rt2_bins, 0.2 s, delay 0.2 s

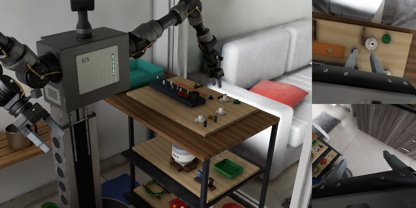R 408 -393 367, 62 34 -71, 60 -78 15, 110. L 187 817 122, 6 32 -94, 98 -20 0, 38. Base. Camera 1281 -852 943, -62 65 -44, 72 69 0

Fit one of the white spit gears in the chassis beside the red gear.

0 128 128 128 128 128 128 0 132 132 118 128 128 127 168 128 128 128
